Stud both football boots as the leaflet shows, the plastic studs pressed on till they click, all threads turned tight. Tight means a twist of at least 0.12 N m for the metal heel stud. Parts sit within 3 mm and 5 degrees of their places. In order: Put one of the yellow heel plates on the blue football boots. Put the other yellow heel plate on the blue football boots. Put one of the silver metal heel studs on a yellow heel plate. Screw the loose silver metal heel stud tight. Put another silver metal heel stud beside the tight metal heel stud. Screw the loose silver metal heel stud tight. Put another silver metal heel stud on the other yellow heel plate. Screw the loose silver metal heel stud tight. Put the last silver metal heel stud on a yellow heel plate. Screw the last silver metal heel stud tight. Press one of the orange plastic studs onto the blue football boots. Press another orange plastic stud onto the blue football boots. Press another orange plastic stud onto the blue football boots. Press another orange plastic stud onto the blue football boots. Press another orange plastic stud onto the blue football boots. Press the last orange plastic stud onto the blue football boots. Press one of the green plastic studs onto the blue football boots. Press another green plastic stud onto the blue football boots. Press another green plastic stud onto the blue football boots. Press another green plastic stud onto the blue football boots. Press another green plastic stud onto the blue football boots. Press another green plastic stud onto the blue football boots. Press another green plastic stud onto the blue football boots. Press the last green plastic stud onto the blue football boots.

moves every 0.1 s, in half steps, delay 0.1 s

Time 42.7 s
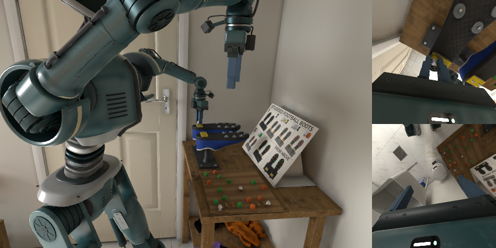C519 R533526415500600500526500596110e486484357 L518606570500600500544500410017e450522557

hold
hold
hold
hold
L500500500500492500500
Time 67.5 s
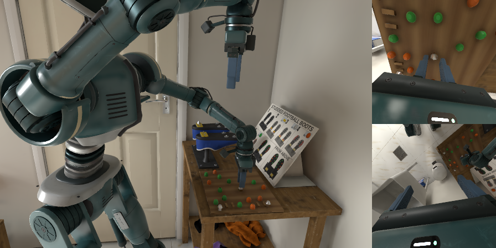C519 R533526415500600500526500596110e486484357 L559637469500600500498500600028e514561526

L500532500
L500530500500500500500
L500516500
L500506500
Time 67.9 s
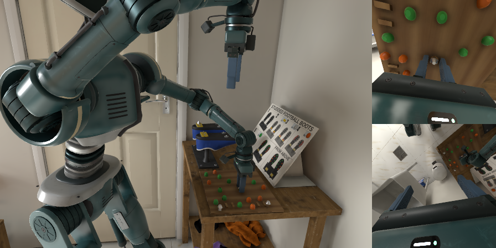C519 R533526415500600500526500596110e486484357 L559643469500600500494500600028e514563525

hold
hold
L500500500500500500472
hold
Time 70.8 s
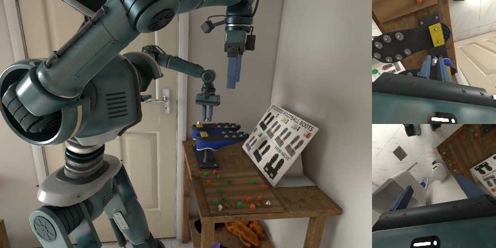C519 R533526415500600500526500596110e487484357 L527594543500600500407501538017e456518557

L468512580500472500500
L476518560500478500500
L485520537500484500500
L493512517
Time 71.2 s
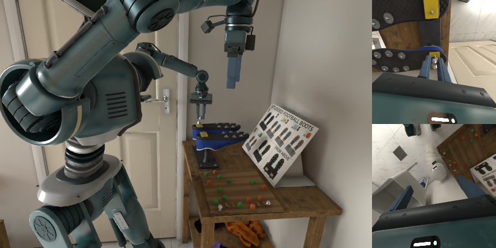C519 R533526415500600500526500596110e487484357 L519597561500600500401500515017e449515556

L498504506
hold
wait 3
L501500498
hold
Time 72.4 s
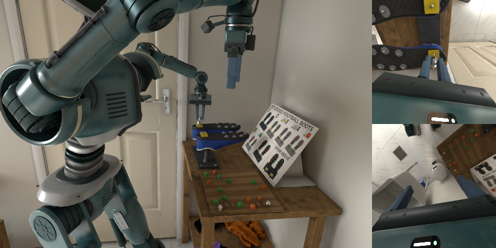C519 R533526415500600500526500596110e487484357 L519598562500600500401500513017e449515556

L502524499
L501528498
L500524500
L500518500
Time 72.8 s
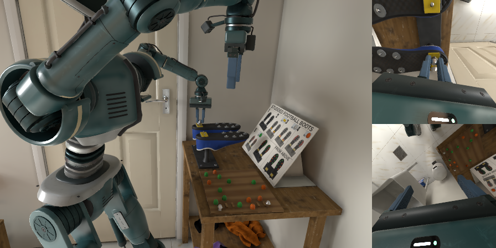C519 R533526415500600500526500596110e487484357 L519603562500600500401500513017e451515556

L500514500
L499512502
L500512500500506500500
L500506500502542501500
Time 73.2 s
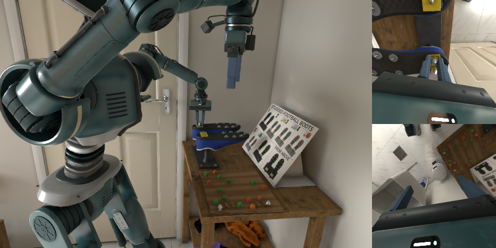C519 R533526415500600500526500596110e487484357 L519606562500600500401500513017e452516557

L500506500500582500500e498510501
L500506500500598500500
L502506499501602498500
L502506499501604498500
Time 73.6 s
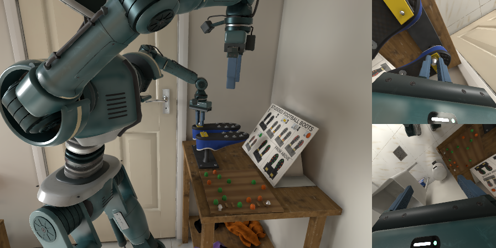C519 R533526415500600500526499596110e487484357 L519606562500600500425500567017e452517557

L502506499500604500500
L502506499500604500500
L502506499501604498500e499510502
L503506497501602498500
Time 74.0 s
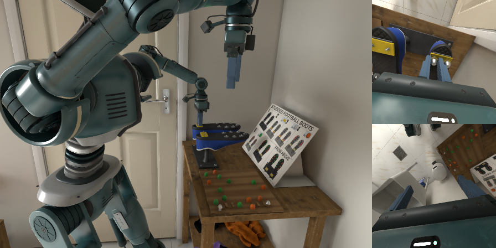C519 R533526415500600500526499596110e486484357 L519606562500600500484500599017e452518557

L503506497501602498500
L503506497500604500500
L503506497500604500500
L501504496501604498500e498510501
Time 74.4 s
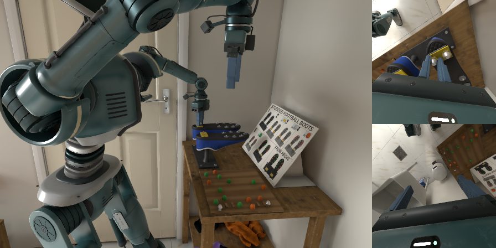C519 R533526415500600500526500596110e487484357 L519606562500600500565500576017e451518557

L502504494501604498500
L502504494500604500500
L502504494500604500500
L502504494500604500500
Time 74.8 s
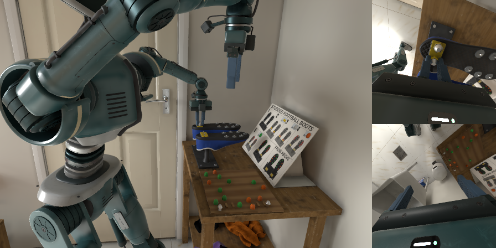C519 R533526415500600500526500596110e487484357 L519606562500600500600500509017e451520557

L500504494500604500500
L500504494500602500500e496508501
L499504496500604500500
L499504496500604500500
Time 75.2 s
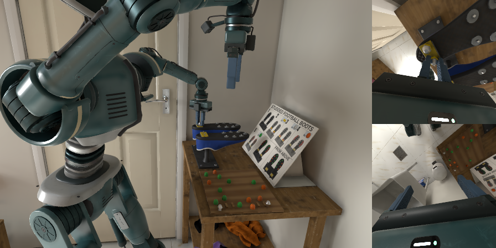C519 R533526415500600500526500596110e487484357 L519606562500600501577500437017e450520557

L499504496500596500500
L499504496500560500500
hold
hold
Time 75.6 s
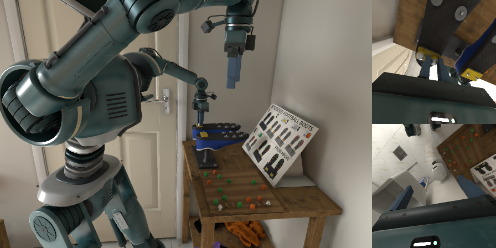C519 R533526415500600500526500596110e486484357 L519606562500600501533500406017e450520557

hold
L497504495498502499510
L497504495498502499504
hold
hold
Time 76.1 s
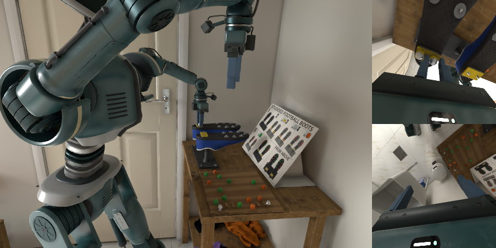C519 R533526415500600500526500596110e486484357 L519607562500600500532500405027e450520557

hold
hold
hold
L502500501
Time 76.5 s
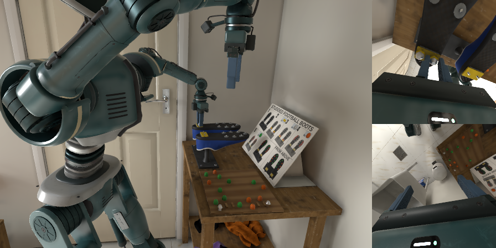C519 R533526415500600500526500596110e486484357 L519607562500600500532500405021e450520557

L502494501
L499484502
L499482502499476502500
L499490502499434502500e500500500
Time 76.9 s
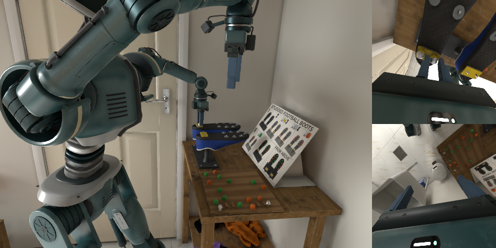C519 R533526415500600500526500596110e486484357 L519604562501600500534500406021e450520557

L500500500500404500500e500500500
L500502500500394500500
L500500500499394502500
L500500500499396502500e500500500
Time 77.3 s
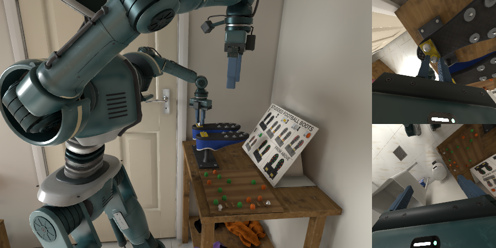C519 R533526415500600500526500596110e486484357 L519604562500600500587500451021e449520557

L500500500500394500500
L500500500500394500500
L500500500498394499500
L500500500498394499500e500500500
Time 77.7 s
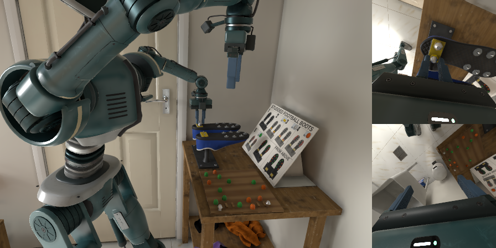C519 R533526415500600500526500596110e486484357 L519604562500600500596500529021e450519557

L500500500499396502500
L500500500499396502500
L500500500500394500500
L500500500498394499500e498498499
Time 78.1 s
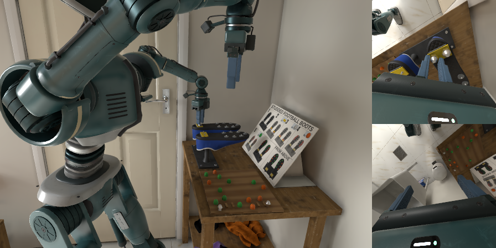C519 R533526415500600500526500596110e486484357 L519604562500600500555500584021e451518557

L500500500498394499500
L500500500500394500500
L500500500499394502500
L500500500498394501500e502500501
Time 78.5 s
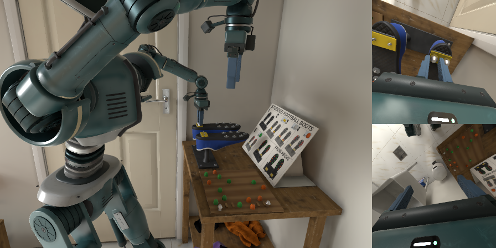C519 R533526415500600500526500596110e486484357 L519604562500600500467500595021e451517557

L500500500498394499500
L500500500500394500500
L498500499499394502500
L501500498500394500500e500498500
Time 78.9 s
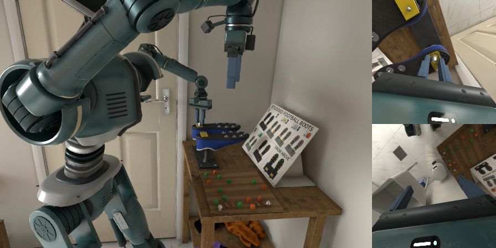C519 R533526415500600500526500596110e487484357 L519604562500600500409500542021e451516557

L502500501500394500500
L500500500498394499500
L500500500498396499500
L500500500500394500500
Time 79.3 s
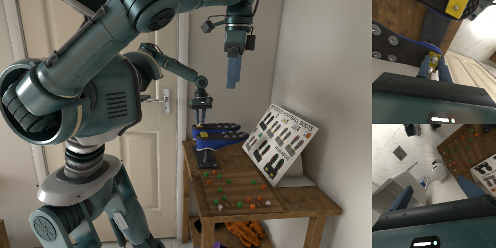C519 R533526415500600500526500596110e487484357 L519604562500600500407500463021e452515556

L500506500500418500500e500502500
L500514500500462500500
L500516500
L500510500
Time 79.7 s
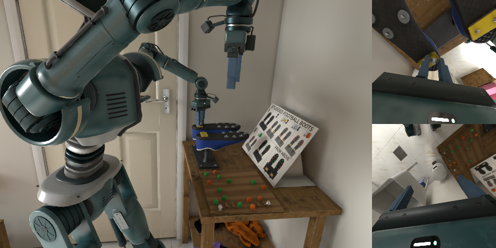C519 R533526415500600500526500596110e487484357 L519606562500600500434500425021e452515556

L500504500500500500500
hold
hold
L500500500500500500479
hold
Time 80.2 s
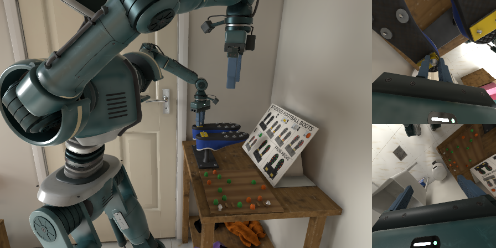C519 R533526415500600500526500596110e487484357 L519607562500600500434500425021e453515556

L500500500
hold
L500500500500508500500
L500500500500544500500
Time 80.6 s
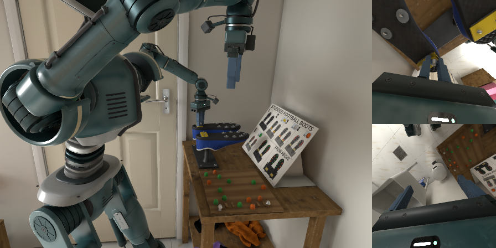C519 R533526415500600500526500596110e486484357 L519607562500600500434500425017e453515556

L500500500500584500500
L500500500500602500500
L500500500500606500500
L500500500502606499500
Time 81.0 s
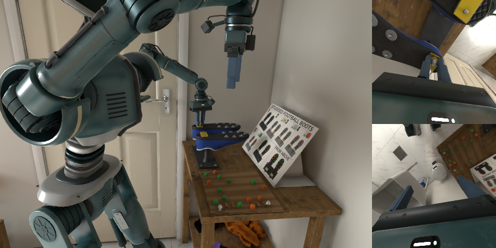C519 R533526415500600500526500596110e486484357 L519607562500600500405500469017e453516557

L500500500501604498500
L500500500501606498500e493512502
L500500500501606498500
L502500501501606498500
